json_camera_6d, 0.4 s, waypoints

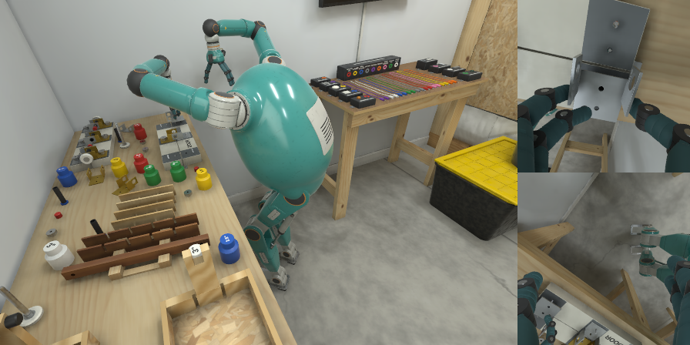R -198 -451 1331, 7 82 57, 91 18 -37, 126, tips 0 -75 146, 12 74 147, -12 74 147. L -417 -294 1334, 9 82 57, -51 -45 73, 44, tips 0 32 145, 12 -39 147, -12 -20 144. Base. Camera 1443, -7 -82 -57
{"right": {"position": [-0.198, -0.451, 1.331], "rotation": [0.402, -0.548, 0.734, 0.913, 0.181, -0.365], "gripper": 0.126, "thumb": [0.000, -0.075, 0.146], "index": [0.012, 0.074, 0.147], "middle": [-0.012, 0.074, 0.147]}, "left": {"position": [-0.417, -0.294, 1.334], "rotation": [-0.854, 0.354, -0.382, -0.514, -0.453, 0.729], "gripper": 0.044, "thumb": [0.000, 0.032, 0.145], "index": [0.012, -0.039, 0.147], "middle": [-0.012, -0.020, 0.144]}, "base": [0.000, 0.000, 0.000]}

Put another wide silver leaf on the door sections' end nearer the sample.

{"right": {"position": [-0.198, -0.451, 1.331], "rotation": [0.402, -0.548, 0.734, 0.913, 0.181, -0.365], "gripper": 0.126, "thumb": [0.000, -0.075, 0.146], "index": [0.012, 0.074, 0.147], "middle": [-0.012, 0.074, 0.147]}, "left": {"position": [-0.418, -0.288, 1.339], "rotation": [-0.852, 0.354, -0.385, -0.516, -0.450, 0.729], "gripper": 0.029, "thumb": [0.000, 0.018, 0.141], "index": [0.012, -0.016, 0.143], "middle": [-0.012, -0.021, 0.144]}, "base": [0.000, 0.000, 0.000]}
